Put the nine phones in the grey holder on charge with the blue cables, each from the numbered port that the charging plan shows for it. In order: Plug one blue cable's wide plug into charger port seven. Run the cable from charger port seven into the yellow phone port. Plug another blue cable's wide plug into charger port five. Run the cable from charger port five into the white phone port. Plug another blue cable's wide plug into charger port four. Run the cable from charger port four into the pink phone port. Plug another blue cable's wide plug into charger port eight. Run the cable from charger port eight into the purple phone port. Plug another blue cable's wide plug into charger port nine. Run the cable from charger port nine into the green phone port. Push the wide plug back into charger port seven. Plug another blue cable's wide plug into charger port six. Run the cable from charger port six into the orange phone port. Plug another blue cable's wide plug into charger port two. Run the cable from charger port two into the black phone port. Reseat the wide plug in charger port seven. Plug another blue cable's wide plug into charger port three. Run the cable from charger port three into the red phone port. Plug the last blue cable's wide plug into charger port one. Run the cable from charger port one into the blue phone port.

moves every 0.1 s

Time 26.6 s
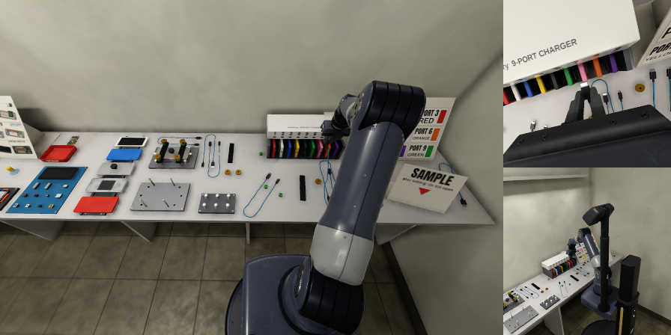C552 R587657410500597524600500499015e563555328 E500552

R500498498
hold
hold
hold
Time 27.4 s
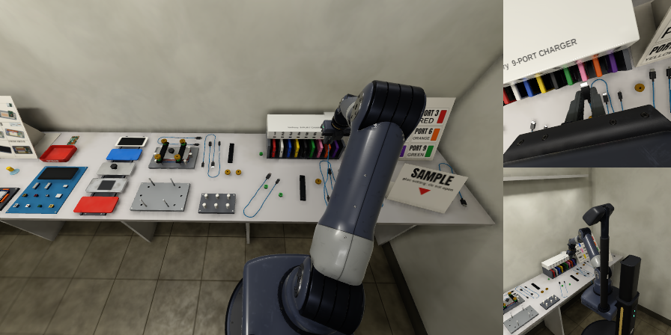C552 R587658411500597524600500499015e563556328 E500552

R499511509
R499512512
R499512512499500500500
R499510511
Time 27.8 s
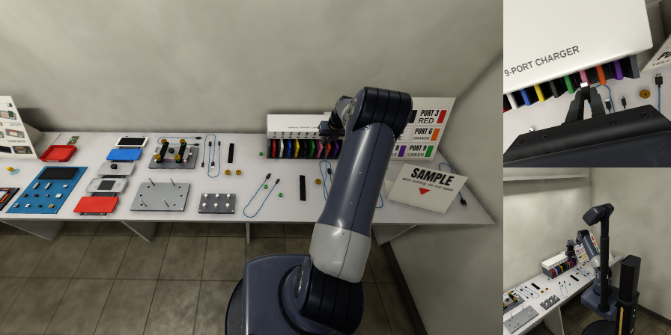C552 R587663416500598522600500499015e564562333 E500552

R499506509
R500501507
R500499506
R500500505
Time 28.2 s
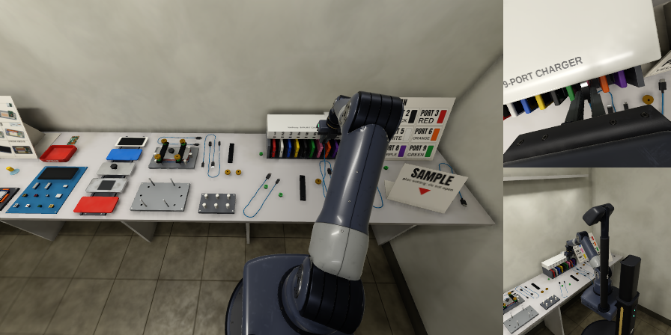C552 R586665419500598522600500499015e564565336 E500552

R500499506
R500499506
R500499507
R500499508
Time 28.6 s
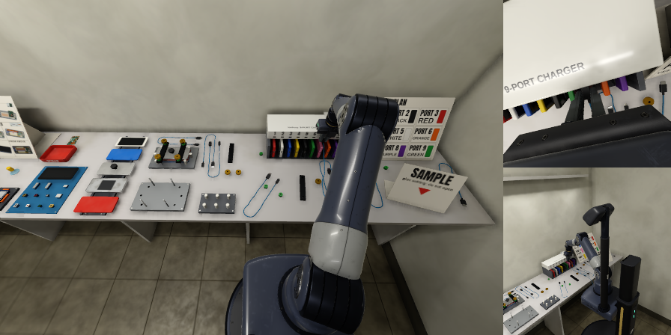C552 R586665421500598521600500499015e564568338 E500552

R500499510
R500499510
R500499508
hold
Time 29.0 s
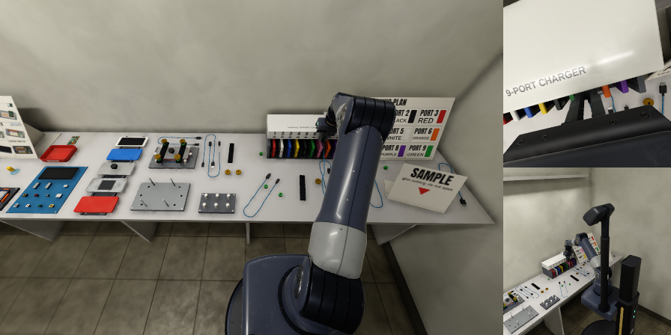C552 R586665423500598520600500499015e564569339 E500552

hold
hold
hold
R500499506
